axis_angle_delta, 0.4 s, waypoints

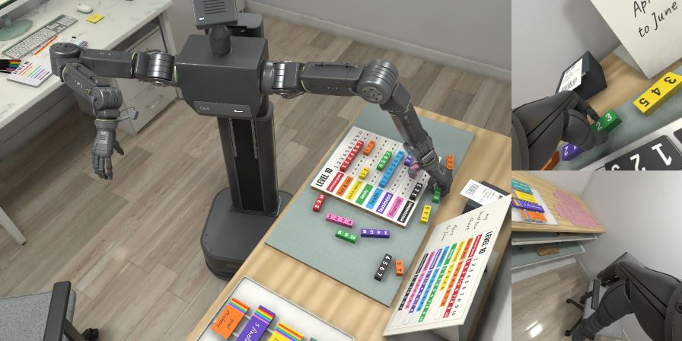R 420 -258 1083, 0 0 -100, 100 0 0, 81, tips 13 -10 103, 18 89 104, 3 90 105, -11 90 102, -24 88 86. L 188 727 848, 0 0 -100, -22 -98 0, 7, tips 13 -26 104, 13 -55 105, 5 -37 59, -8 -30 54, -18 -33 48. Base. Camera 1250 436 2099, -64 -19 -75, -21 97 -8

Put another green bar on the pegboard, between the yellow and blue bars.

right position: 0.0 0.0 0.0; rotation: 0.63 -0.78 -0.01 0.1; thumb: 0.0 0.0 0.0
left position: -0.1 -0.4 4.4; rotation: 0.00 0.01 -1.00 3.1; gripper: 0.0; thumb: 0.1 -0.8 -0.2; index: 0.1 0.7 -0.2; middle: 0.0 0.0 0.0; ring: 0.0 0.0 0.0; little: 0.0 0.0 0.0
base: 0.0 0.0 0.0
